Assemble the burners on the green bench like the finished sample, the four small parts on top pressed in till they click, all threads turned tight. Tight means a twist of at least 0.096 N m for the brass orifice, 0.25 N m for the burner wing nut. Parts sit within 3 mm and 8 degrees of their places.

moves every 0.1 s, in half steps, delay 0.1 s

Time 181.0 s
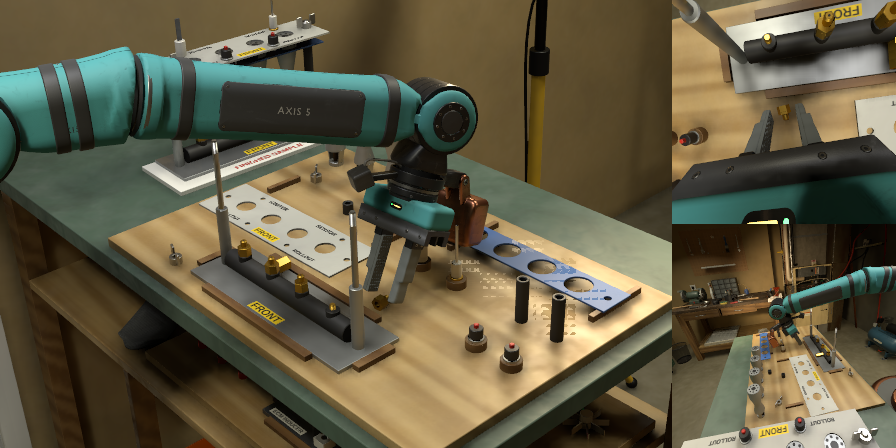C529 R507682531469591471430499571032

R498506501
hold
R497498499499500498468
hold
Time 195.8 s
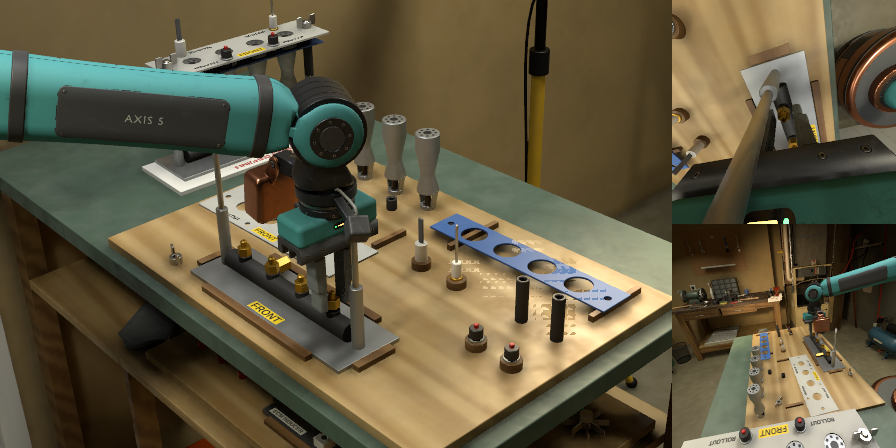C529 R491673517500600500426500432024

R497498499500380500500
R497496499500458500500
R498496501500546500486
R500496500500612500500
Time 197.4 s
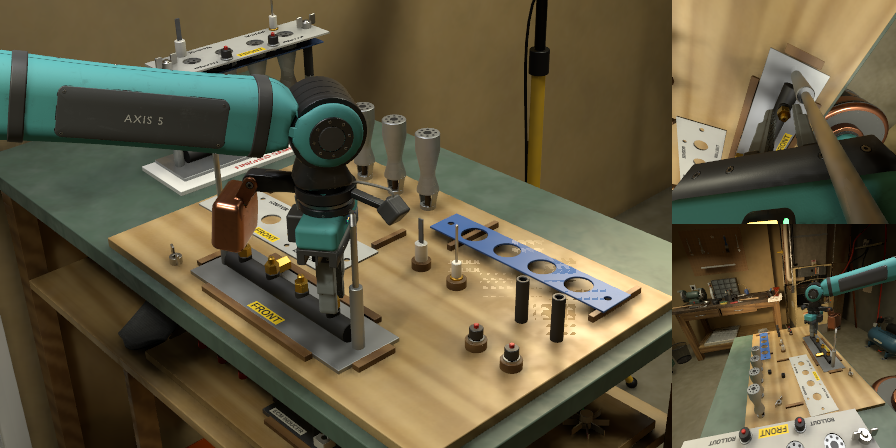C529 R491673517500600500472500404016

R498498501500634500500
R498498501500636500500
R498498501500620500494
R497498499500544500500
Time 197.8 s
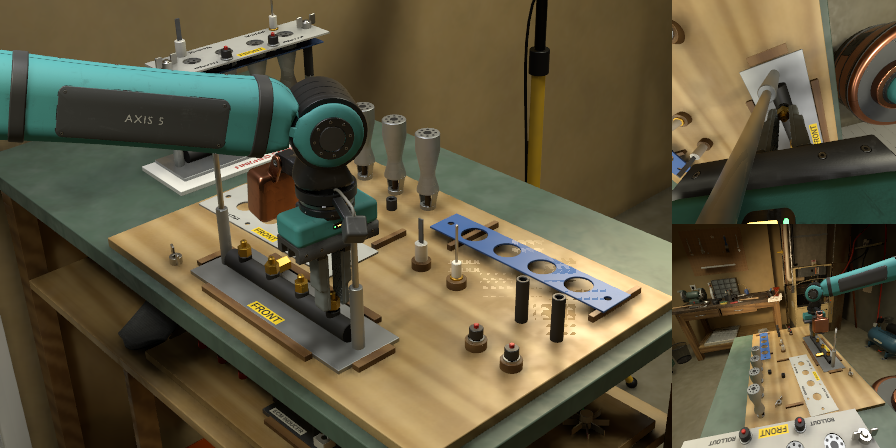C529 R491673517500600500412500453015

R497498499500454500510
R497498499500388500509
R497498499500366500500
R498496501502364499500
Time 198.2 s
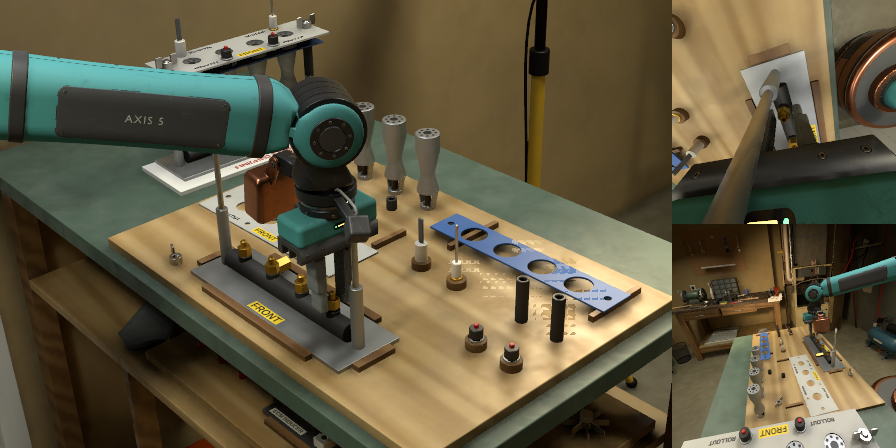C529 R491674517500600500426500432024

R500496500500380500500
R500498500500458500500
R498498501500546500486
R498498501500612500500
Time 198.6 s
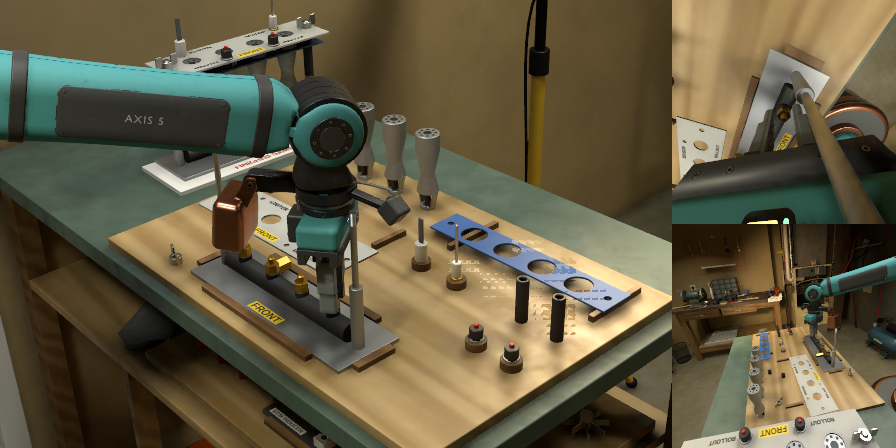C529 R492673517500600500472500404016

R497498499500632500500
R497498499500636500500
R498498501500620500494
R498498501500544500500
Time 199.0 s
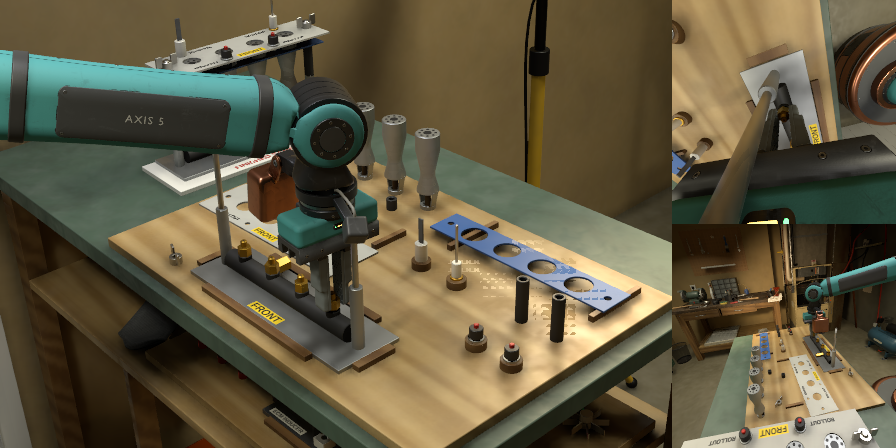C529 R491673517500600500412500452015

R498498501500454500510
R498498501500388500509
R497498499500366500500
R497496499500364500500
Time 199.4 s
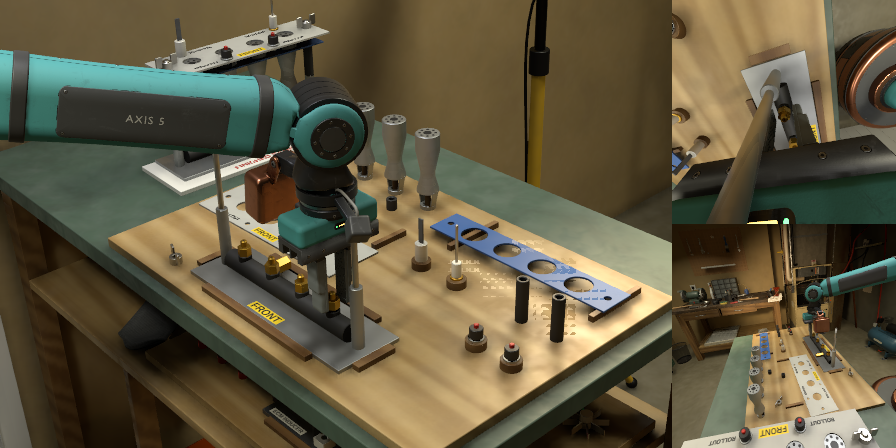C529 R492674517500600500420500441024

R497496499500380500500
R498498501500458500500
R498498501500546500486
R498498501500612500500
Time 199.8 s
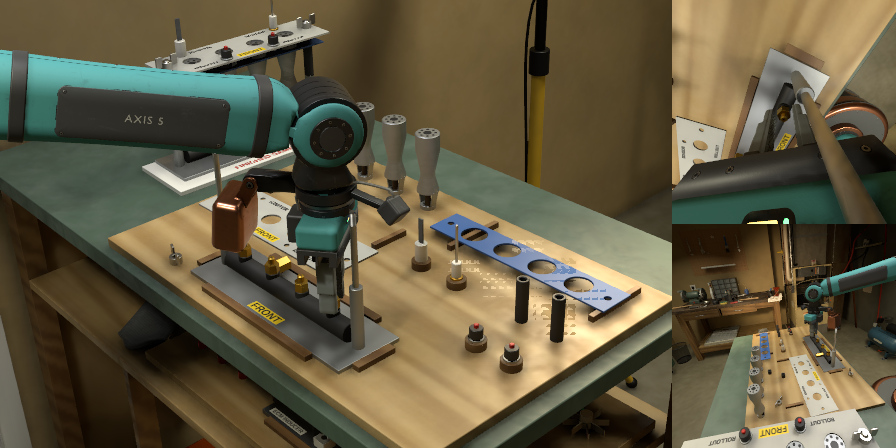C529 R491673517500600500476500403024

R498498501500632500500
R498498501500636500500
R497498499500622500494
R497498499500544500500
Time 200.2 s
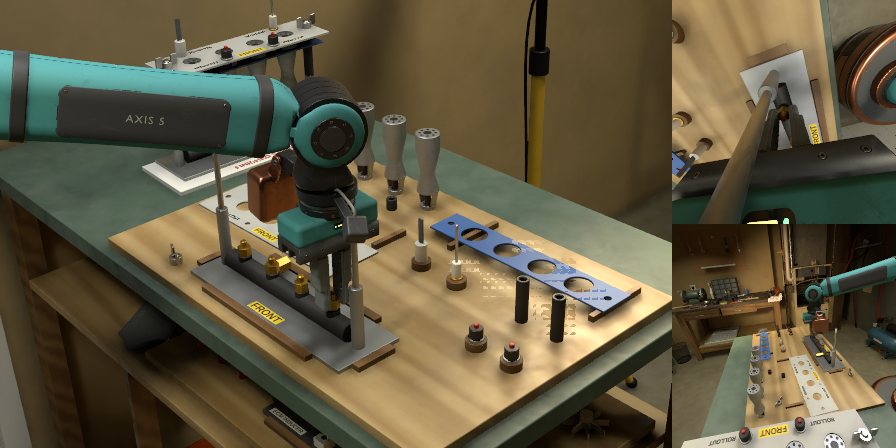C529 R491674517499600500412499453015

R497498499501454497510
R497498499501388497509
R498496501500368500500
R498496501500364500500
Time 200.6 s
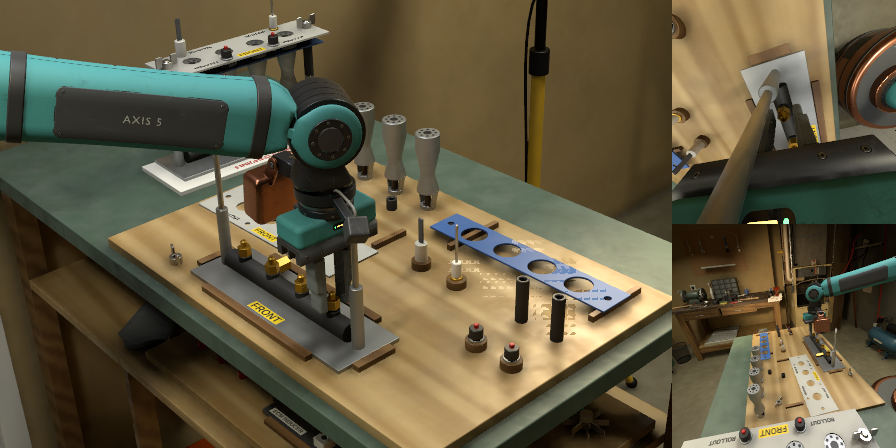C529 R491674517500600500426501433024

R500498500500378500500
R497498499500456500500
R497498499498546501486
R498498501498612501500
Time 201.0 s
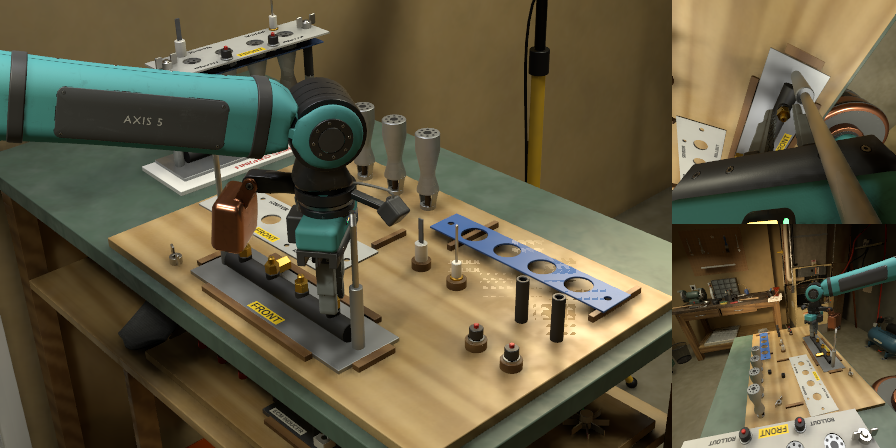C529 R491674517500600501476501403024

R498498501500634500500
R498498501500636500500
R498498501500628500494
R497498499500590500500
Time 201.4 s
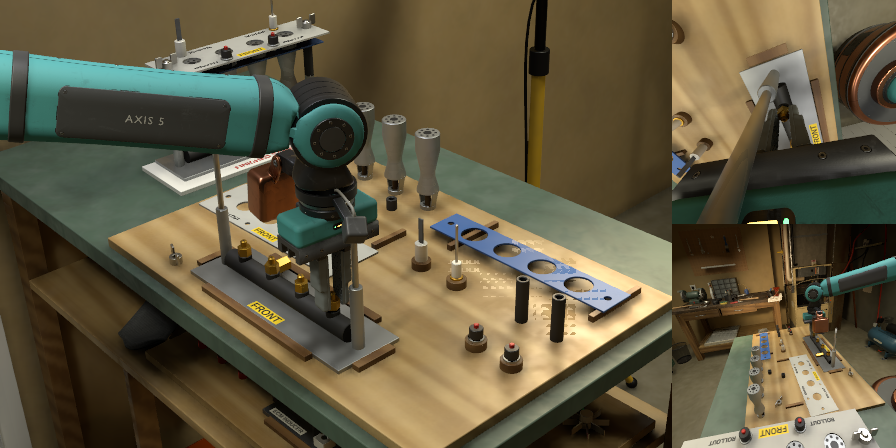C529 R491674517499600500412500453015

hold
hold
hold
hold
R497498499500502500510
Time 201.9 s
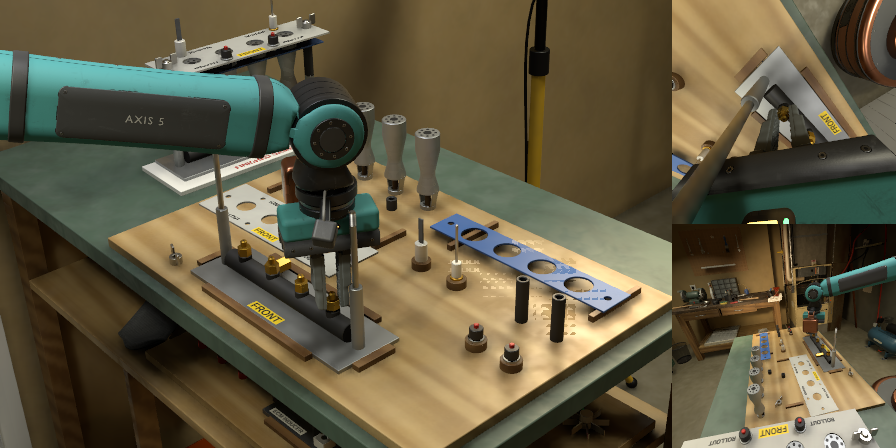C529 R491674517500600500402500480015

R497498499500498500509
R498496501499468498500
R498496501499432498500
R498496501500406500500
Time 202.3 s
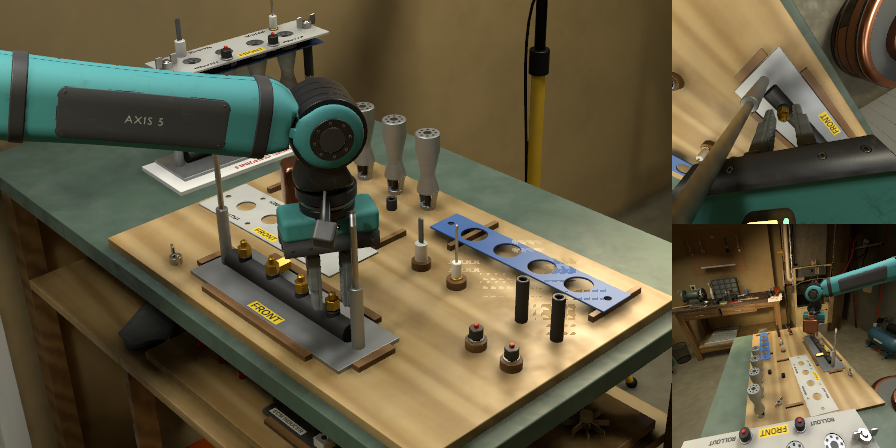C529 R491674517500600500403500476024

R499498498500398500500
R500498500500398500500
R498498501500398500500
R498498501500398500500
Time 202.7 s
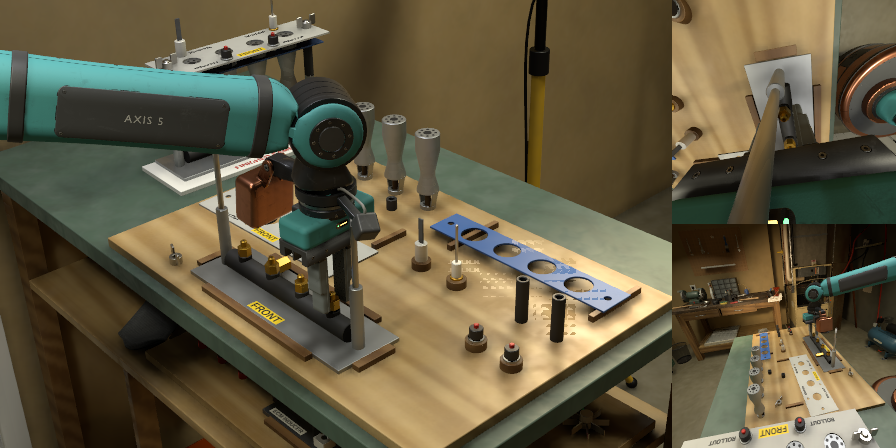C529 R491674517500600500433500426024

R497498499500410500500
R497498499500478500500
R497498499500558500486
R498498501500616500500
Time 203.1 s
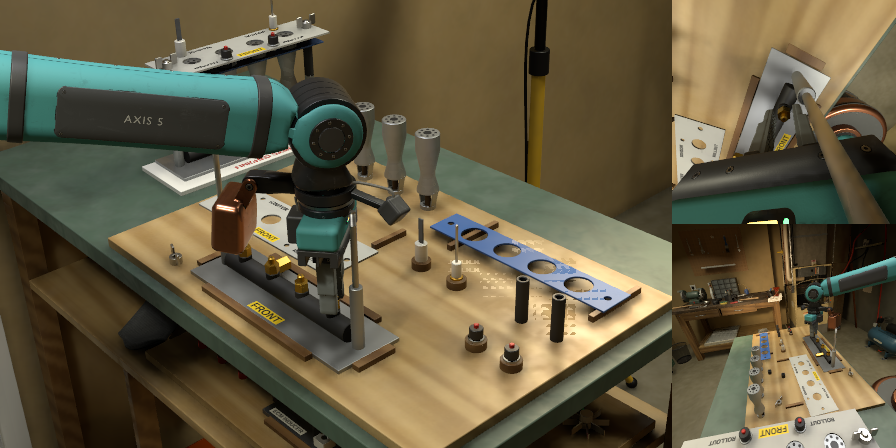C529 R491674517500600500478500403024

R498498501500634500500
R498498501500636500500
R497498499500620500494
R497498499500544500500
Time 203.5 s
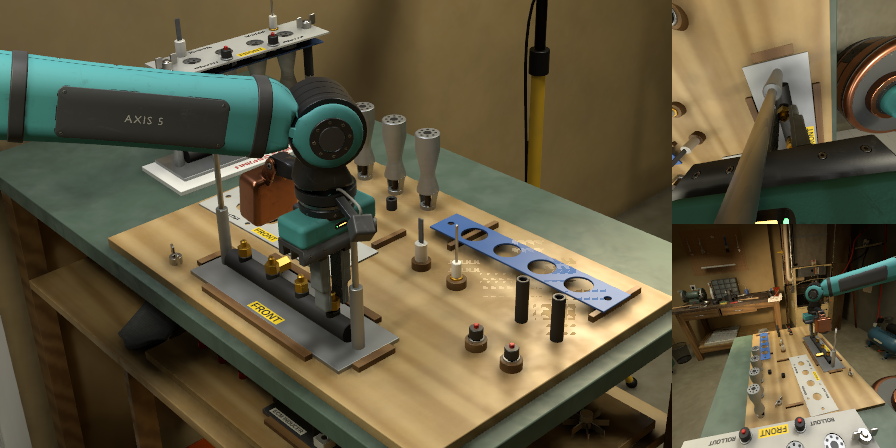C529 R491674517500600500417500444015

R497498499500454500510
R497498499500388500509
R498496501500366500500
R500496500500364500500
